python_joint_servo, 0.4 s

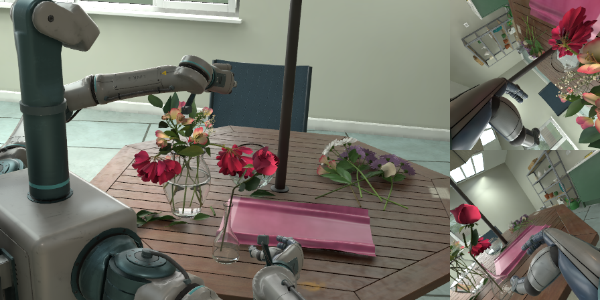R joints 78 76 77 132 -33 26 -3, 509 -70 130, 27 93 -26, 96 -28 1, 55, tips 15 12 122, 23 82 123, 6 83 122, -8 31 79, -18 32 70. L joints 116 49 82 92 -117 -88 7, 689 322 385, 43 88 -20, -87 46 18, 63, tips 15 -9 122, 24 -87 123, 6 -87 123, -9 -32 78, -18 -32 70. Torso joints 678. Camera -310 -741 756, 66 66 -36, 72 -69 4
right.servo_j([1.362, 1.332, 1.351, 2.304, -0.578, 0.460, -0.052])
right.gripper.move(0.055)
right.move_thumb(0.015, 0.012, 0.122)
right.move_index(0.023, 0.082, 0.123)
right.move_middle(0.006, 0.083, 0.122)
right.move_ring(-0.008, 0.031, 0.079)
right.move_little(-0.018, 0.032, 0.070)
left.servo_j([2.029, 0.858, 1.433, 1.606, -2.039, -1.533, 0.125])
left.gripper.move(0.063)
left.move_thumb(0.015, -0.009, 0.122)
left.move_index(0.024, -0.087, 0.123)
left.move_middle(0.006, -0.087, 0.123)
left.move_ring(-0.009, -0.032, 0.078)
left.move_little(-0.018, -0.032, 0.070)
torso.move(0.678)

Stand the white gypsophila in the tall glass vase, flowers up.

right.servo_j([1.362, 1.331, 1.351, 2.303, -0.578, 0.460, -0.053])
right.move_middle(0.006, 0.082, 0.122)
right.move_ring(-0.008, 0.031, 0.078)
right.move_little(-0.018, 0.033, 0.071)
left.servo_j([2.094, 0.798, 1.457, 1.560, -1.948, -1.601, 0.101])
left.gripper.move(0.064)
left.move_thumb(0.015, -0.008, 0.122)
left.move_middle(0.006, -0.086, 0.123)
left.move_little(-0.018, -0.032, 0.071)
